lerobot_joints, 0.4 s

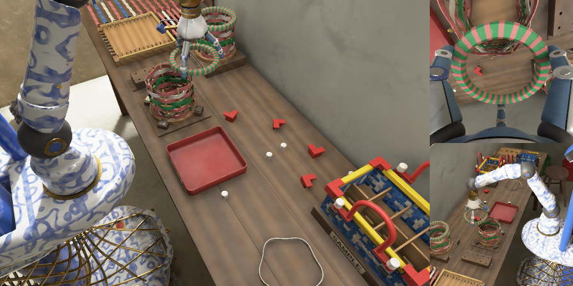R joints -15 25 5 87 -2 69 -21, 522 157 189, 0 0 -100, 75 67 0, 142, tips 0 -86 143, 73 42 144, -75 43 143. Torso joints 476. Base. Camera 195 -593 757, 29 56 -77, 88 -48 -1
{"j1.pos": -15.2, "j2.pos": 24.9, "j3.pos": 4.9, "j4.pos": 86.8, "j5.pos": -2.3, "j6.pos": 68.6, "j7.pos": -21.2, "grip.pos": 100, "thumb_x.pos": 0.0, "thumb_y.pos": -86.2, "thumb_z.pos": 143.4, "index_x.pos": 73.4, "index_y.pos": 42.2, "index_z.pos": 144.2, "middle_x.pos": -75.5, "middle_y.pos": 43.0, "middle_z.pos": 143.4, "t1.pos": 475.8, "forward.pos": 0.0, "left.pos": 0.0, "turn_left.pos": 0.0}

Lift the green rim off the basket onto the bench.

{"j1.pos": -13.0, "j2.pos": 41.7, "j3.pos": 4.0, "j4.pos": 60.1, "j5.pos": -3.2, "j6.pos": 77.5, "j7.pos": -25.1, "grip.pos": 99, "thumb_x.pos": 0.0, "thumb_y.pos": -65.2, "thumb_z.pos": 149.3, "index_x.pos": 48.9, "index_y.pos": 27.1, "index_z.pos": 151.2, "middle_x.pos": -48.0, "middle_y.pos": 25.5, "middle_z.pos": 151.4, "t1.pos": 475.8, "forward.pos": -0.2, "left.pos": 0.0, "turn_left.pos": 0.0}
